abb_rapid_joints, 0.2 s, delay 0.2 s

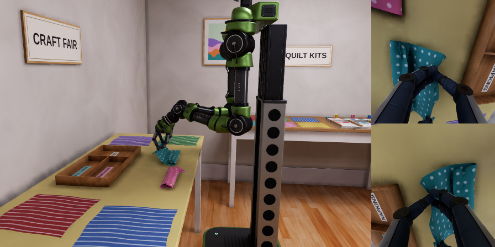R joints -26 -9 111 -27 -57 -145, 485 -86 886, 21 0 -98, -98 7 -21, 0, tips 0 -6 146, 12 2 147, -12 2 147. L joints -27 -8 111 -26 -56 -147, 487 72 888, 21 0 -98, 98 0 21, 0, tips 0 6 146, 12 0 146, -12 -4 147. Torso joints 689. Base. Camera 229 1702 1326, 7 -98 -18, -100 -7 1
T_ROB_R: MoveAbsJ [-25.9,-9.1,111.4,-27.1,-57.2,-144.5], vmax, fine, tool0;
T_ROB_R: g_MoveTo 0.0;
T_ROB_R: Set_thumb [0.0,-6.5,146.0];
T_ROB_R: Set_index [11.5,2.3,147.3];
T_ROB_R: Set_middle [-11.5,1.9,147.1];
T_ROB_L: MoveAbsJ [-27.4,-8.4,111.0,-26.0,-56.3,-147.4], vmax, fine, tool0;
T_ROB_L: g_MoveTo 0.0;
T_ROB_L: Set_thumb [0.0,5.8,145.7];
T_ROB_L: Set_index [11.5,0.2,146.1];
T_ROB_L: Set_middle [-11.5,-3.9,147.3];
Set_torso [689.0];
Set_base [0.0,0.0,0.0];

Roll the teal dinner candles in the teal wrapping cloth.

T_ROB_R: MoveAbsJ [-31.1,-16.8,117.3,-37.0,-52.4,-135.2], vmax, fine, tool0;
T_ROB_R: g_MoveTo 0.5;
T_ROB_R: Set_thumb [0.0,11.8,136.1];
T_ROB_R: Set_index [11.5,-12.6,139.3];
T_ROB_R: Set_middle [-11.5,-12.5,139.3];
T_ROB_L: MoveAbsJ [-32.9,-16.8,117.4,-37.0,-51.1,-137.1], vmax, fine, tool0;
T_ROB_L: g_MoveTo 0.2;
T_ROB_L: Set_thumb [0.0,-11.8,136.4];
T_ROB_L: Set_index [11.5,12.2,139.6];
T_ROB_L: Set_middle [-11.5,11.5,139.6];
Set_base [0.0,0.1,0.0];
